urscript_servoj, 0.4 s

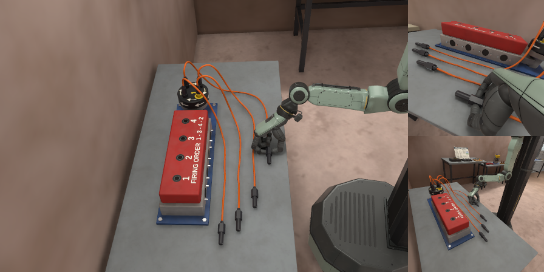R joints -2 -6 99 26 -63 -4, 506 140 818, -14 38 -91, 98 17 -8, 7, tips 22 36 129, 24 71 129, 8 53 81, -13 48 73. Torso joints 741. Camera 408 1102 1969, 23 -64 -73, -97 -24 -9
servoj([-0.0412, -0.0973, 1.7269, 0.4484, -1.1046, -0.0737])
rq_move(240)
set_thumb([0.022, 0.036, 0.129])
set_index([0.024, 0.071, 0.129])
set_middle([0.008, 0.053, 0.081])
set_ring([-0.013, 0.048, 0.073])
set_torso([0.741])

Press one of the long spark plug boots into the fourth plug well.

servoj([-0.0408, -0.0965, 1.7528, 0.4429, -1.1285, -0.0612])
rq_move(255)
set_thumb([0.026, 0.063, 0.115])
set_index([0.029, 0.050, 0.118])
set_middle([0.008, 0.054, 0.076])
set_ring([-0.014, 0.050, 0.068])
